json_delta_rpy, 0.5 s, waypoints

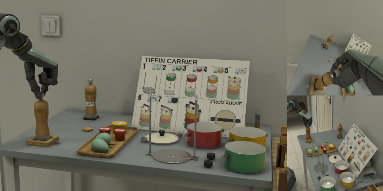R 457 -209 179, 0 0 -100, 86 -51 0, 2, tips 9 41 149, 31 69 150, 8 54 84, -14 51 75. Camera -801 -901 489, 94 25 -22, 26 -97 1

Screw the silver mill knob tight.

{"arm": {"position": {"x": -0.3, "y": 0.0, "z": -0.1}, "grip": 0.00, "thumb": {"thumb_x": 14.6, "thumb_y": 5.6, "thumb_z": -1.8}, "index": {"index_x": -7.9, "index_y": -5.6, "index_z": -1.9}, "middle": {"middle_x": 0.0, "middle_y": -0.1, "middle_z": -0.8}, "ring": {"ring_x": 0.0, "ring_y": 0.0, "ring_z": 0.1}}}
